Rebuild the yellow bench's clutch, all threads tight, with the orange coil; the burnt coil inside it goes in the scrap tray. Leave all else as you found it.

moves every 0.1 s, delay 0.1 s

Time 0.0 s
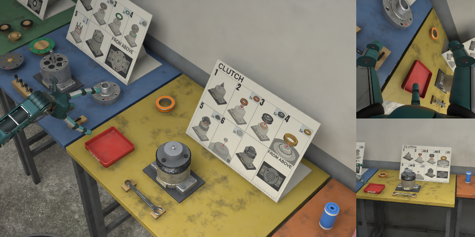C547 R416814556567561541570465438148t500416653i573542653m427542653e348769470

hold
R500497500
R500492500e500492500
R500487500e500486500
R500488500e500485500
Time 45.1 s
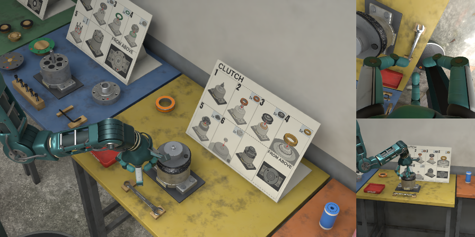C547 R468801476501600500417501444033t500475636i522513636m479512636e391764473

R529497531500506501500
R532501534500506500500
R533502534500506500500
R532501533500506500500
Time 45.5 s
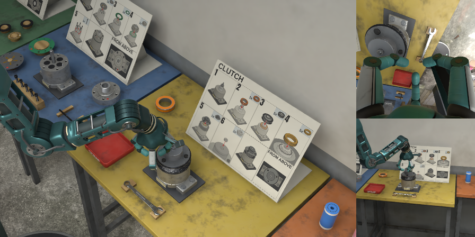C547 R480798487500600500413500451033t500475636i522513636m479512636e402761476

R528503529500507499500
R522508523500510499500
R513509515500509499500
R506505506
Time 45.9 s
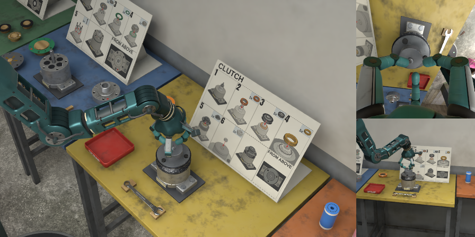C547 R492800500499600500408499462033t500475636i522513636m479512636e412756482

R501501501
hold
hold
hold
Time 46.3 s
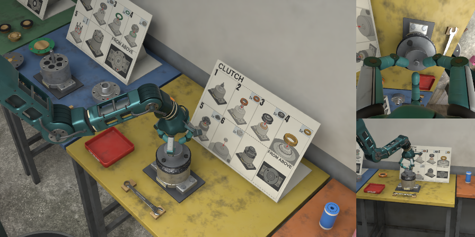C547 R493801501500600500406500465033t500475636i522513636m479512636e413756483

R500503500t500502500i498499500m502499500
R500506499501501500500t500505500i496498500m504498500
R499508498
R499507498t500504500i496498500m504498500
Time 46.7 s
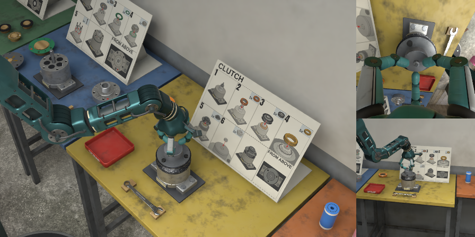C547 R493802501500600500406500466030t500477636i521512636m480512636e413756483

Rt500498500i499500500m501500500
Rt500503497i493496496m506496496
Rt500501500i498499500m502499500
Rt500504498i495497497m505497497
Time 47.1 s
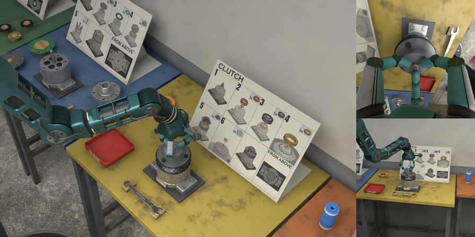C547 R493804501500600501406500466023t500480636i517510636m483510636e412756482

Rt500500502i500500502m499500502
R500500500500499500500t500503501i497498501m503498501
R500500500500497500500t500503502i498499502m502499502
R500500500500496500500t500504501i497498501m503498501
